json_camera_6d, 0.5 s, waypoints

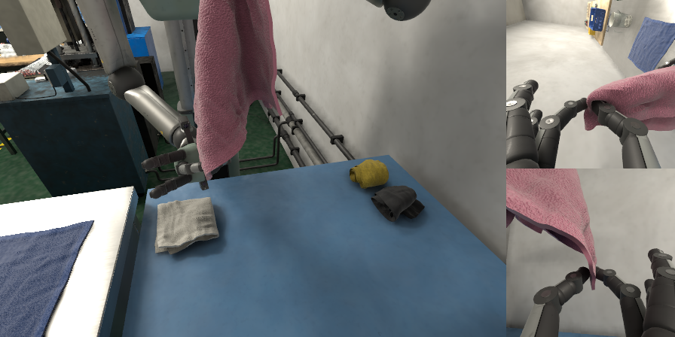R -77 -5 422, 31 7 -95, -92 25 -29, 0, tips 0 -10 146, 23 83 143, 0 8 148, -23 84 142. L -8 -268 254, -85 48 -23, 21 70 68, 1, tips 0 9 145, 23 -78 145, 0 -9 148, -23 -77 145. Base. Camera 1378, -2 -78 -62
{"right": {"position": [-0.077, -0.005, 0.422], "rotation": [-0.220, -0.965, -0.144, -0.924, 0.253, -0.286], "gripper": 0.000, "thumb": [0.000, -0.010, 0.146], "index": [0.023, 0.083, 0.143], "middle": [0.000, 0.008, 0.148], "ring": [-0.023, 0.084, 0.142]}, "left": {"position": [-0.008, -0.268, 0.254], "rotation": [-0.489, -0.531, 0.692, 0.206, 0.701, 0.683], "gripper": 0.001, "thumb": [0.000, 0.009, 0.145], "index": [0.023, -0.078, 0.145], "middle": [0.000, -0.009, 0.148], "ring": [-0.023, -0.077, 0.145]}, "base": [0.000, 0.000, 0.000]}

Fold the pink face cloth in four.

{"right": {"position": [-0.085, -0.017, 0.411], "rotation": [-0.102, -0.978, -0.180, -0.932, 0.157, -0.327], "gripper": 0.000, "thumb": [0.000, 0.017, 0.130], "index": [0.023, 0.078, 0.145], "middle": [0.000, -0.031, 0.122], "ring": [-0.023, 0.077, 0.145]}, "left": {"position": [0.005, -0.252, 0.269], "rotation": [-0.539, -0.514, 0.667, 0.198, 0.693, 0.694], "gripper": 0.000, "thumb": [0.000, -0.016, 0.131], "index": [0.023, -0.079, 0.145], "middle": [0.000, 0.030, 0.122], "ring": [-0.023, -0.078, 0.145]}, "base": [0.000, 0.000, 0.000]}
